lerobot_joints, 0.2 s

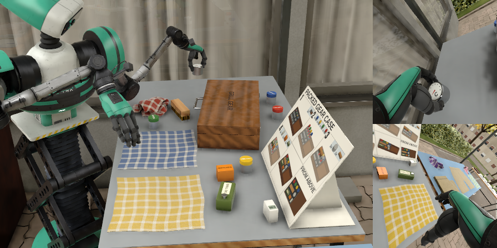R joints 100 26 -77 111 -120 97 -101, 483 7 1045, 0 0 -100, 100 0 0, 96, tips 15 -12 123, 21 106 124, 4 106 125, -13 107 122, -28 104 102. L joints -19 23 102 108 25 -90 5, -29 742 933, 0 8 -100, -3 -100 -8, 45, tips 15 -14 124, 23 -73 125, 6 -73 125, -10 -43 56, -22 -42 51. Torso joints 235. Base. Camera 1546 -617 1702, -69 56 -46, 64 77 -3
{"right_j1.pos": 99.8, "right_j2.pos": 26.4, "right_j3.pos": -77.4, "right_j4.pos": 110.8, "right_j5.pos": -120.5, "right_j6.pos": 96.7, "right_j7.pos": -101.0, "right_grip.pos": 100, "right_thumb_x.pos": 14.9, "right_thumb_y.pos": -12.0, "right_thumb_z.pos": 123.1, "right_index_x.pos": 21.1, "right_index_y.pos": 105.6, "right_index_z.pos": 124.2, "right_middle_x.pos": 3.9, "right_middle_y.pos": 106.3, "right_middle_z.pos": 125.3, "right_ring_x.pos": -12.5, "right_ring_y.pos": 106.7, "right_ring_z.pos": 121.6, "right_little_x.pos": -28.2, "right_little_y.pos": 104.3, "right_little_z.pos": 102.2, "left_j1.pos": -19.2, "left_j2.pos": 22.5, "left_j3.pos": 101.8, "left_j4.pos": 107.5, "left_j5.pos": 25.3, "left_j6.pos": -89.7, "left_j7.pos": 5.1, "left_grip.pos": 46, "left_thumb_x.pos": 14.9, "left_thumb_y.pos": -13.7, "left_thumb_z.pos": 124.1, "left_index_x.pos": 23.4, "left_index_y.pos": -73.4, "left_index_z.pos": 125.3, "left_middle_x.pos": 6.3, "left_middle_y.pos": -73.2, "left_middle_z.pos": 124.9, "left_ring_x.pos": -10.1, "left_ring_y.pos": -43.3, "left_ring_z.pos": 55.7, "left_little_x.pos": -22.0, "left_little_y.pos": -42.0, "left_little_z.pos": 50.9, "t1.pos": 234.7, "forward.pos": 0.0, "left.pos": 0.0, "turn_left.pos": 0.0}

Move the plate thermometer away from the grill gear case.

{"right_j1.pos": 99.8, "right_j2.pos": 26.5, "right_j3.pos": -77.4, "right_j4.pos": 110.8, "right_j5.pos": -120.5, "right_j6.pos": 96.7, "right_j7.pos": -101.0, "right_grip.pos": 100, "right_thumb_x.pos": 14.9, "right_thumb_y.pos": -12.0, "right_thumb_z.pos": 123.1, "right_index_x.pos": 21.1, "right_index_y.pos": 105.6, "right_index_z.pos": 124.3, "right_middle_x.pos": 3.9, "right_middle_y.pos": 106.3, "right_middle_z.pos": 125.3, "right_ring_x.pos": -12.6, "right_ring_y.pos": 106.7, "right_ring_z.pos": 121.6, "right_little_x.pos": -28.2, "right_little_y.pos": 104.3, "right_little_z.pos": 102.2, "left_j1.pos": -19.0, "left_j2.pos": 20.0, "left_j3.pos": 102.7, "left_j4.pos": 105.7, "left_j5.pos": 25.0, "left_j6.pos": -86.0, "left_j7.pos": 3.3, "left_grip.pos": 31, "left_thumb_x.pos": 15.8, "left_thumb_y.pos": -31.4, "left_thumb_z.pos": 121.7, "left_index_x.pos": 22.7, "left_index_y.pos": -63.1, "left_index_z.pos": 123.4, "left_middle_x.pos": 6.1, "left_middle_y.pos": -65.0, "left_middle_z.pos": 123.1, "left_ring_x.pos": -10.2, "left_ring_y.pos": -43.5, "left_ring_z.pos": 55.5, "left_little_x.pos": -21.6, "left_little_y.pos": -42.0, "left_little_z.pos": 50.8, "t1.pos": 234.7, "forward.pos": -0.1, "left.pos": 0.1, "turn_left.pos": 0.0}
